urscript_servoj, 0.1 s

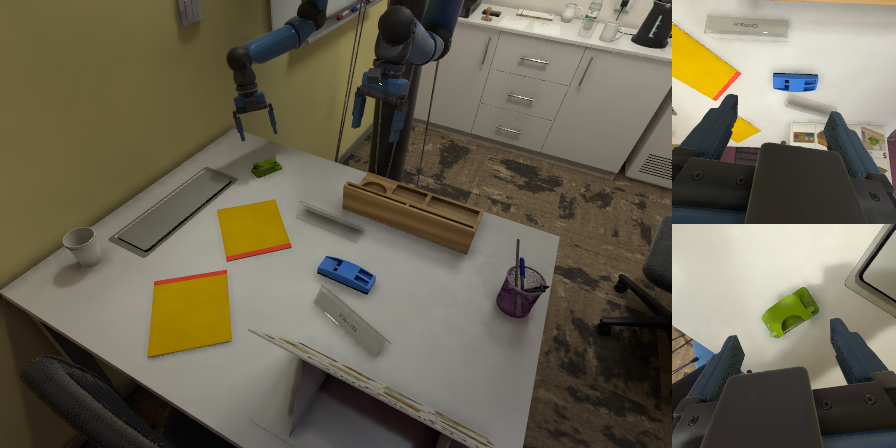R joints 10 7 79 20 -81 -55, 501 -213 450, 14 33 -93, 69 -71 -14, 94. L joints 2 20 98 0 -104 172, 592 228 651, 25 0 -97, 10 99 3, 94. Torso joints 845. Base. Camera 1384 570 1144, -64 -35 -68, -51 86 3
servoj([0.1775, 0.1222, 1.3732, 0.3574, -1.4160, -0.9685]) # right
rq_move(0) # right
servoj([0.0277, 0.3538, 1.7181, 0.0059, -1.8237, 3.0099]) # left
rq_move(0) # left
set_torso([0.845])
set_base([0.000, 0.000, 0.0000])

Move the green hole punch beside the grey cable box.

servoj([0.1870, 0.1266, 1.3208, 0.3895, -1.3816, -1.3052]) # right
